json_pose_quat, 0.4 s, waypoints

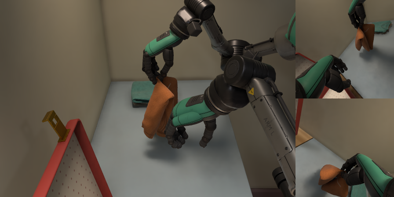R 489 -213 228, 1 0 -100, 100 -5 1, 0, tips 17 45 121, 23 58 126, 5 55 125, -13 51 122, -27 53 109. L 423 23 203, -5 -8 -100, -88 47 1, 29, tips 15 -25 124, 21 -69 125, 4 -69 125, -13 -69 122, -27 -71 109. Base. Camera 498 539 630, 3 -85 -53, -100 0 -5
{"right": {"position": [0.489, -0.213, 0.228], "rotation": [0.001, 0.723, 0.691, 0.003], "gripper": 0.000, "thumb": [0.017, 0.045, 0.121], "index": [0.023, 0.058, 0.126], "middle": [0.005, 0.055, 0.125], "ring": [-0.013, 0.051, 0.122], "little": [-0.027, 0.053, 0.109]}, "left": {"position": [0.423, 0.023, 0.203], "rotation": [0.042, 0.513, -0.857, 0.021], "gripper": 0.029, "thumb": [0.015, -0.025, 0.124], "index": [0.021, -0.069, 0.125], "middle": [0.004, -0.069, 0.125], "ring": [-0.013, -0.069, 0.122], "little": [-0.027, -0.071, 0.109]}, "base": [0.000, 0.000, 0.000]}

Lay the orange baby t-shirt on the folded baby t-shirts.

{"right": {"position": [0.460, -0.370, 0.240], "rotation": [0.002, 0.680, 0.733, 0.002], "thumb": [0.019, 0.068, 0.109], "index": [0.020, 0.039, 0.118], "middle": [0.004, 0.049, 0.121], "ring": [-0.013, 0.051, 0.121]}, "left": {"ring": [-0.012, -0.069, 0.122]}}
